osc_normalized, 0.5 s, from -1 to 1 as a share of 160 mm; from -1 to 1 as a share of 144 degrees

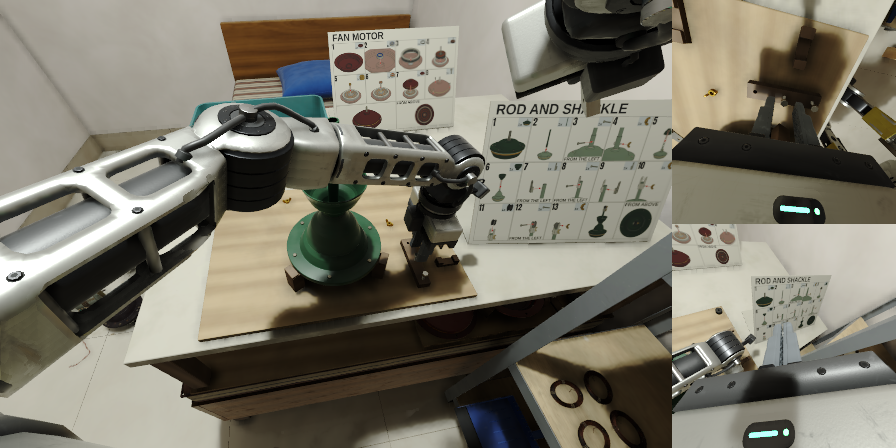R 431 -177 415, 73 -46 -51, -14 -82 55, 2. L 466 -105 63, -1 2 -100, -96 -28 0, 26. Base. Head 8 49. Camera 118 11 513, 65 10 -75, 15 -99 0

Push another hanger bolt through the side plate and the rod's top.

[0.000, 0.000, 0.000, 0.000, 0.000, 0.000, 1.00, 0.000, 0.000, -0.053, 0.001, 0.001, 0.006, 0.99, 0.000, 0.000, 0.000, 0.000, 0.000]
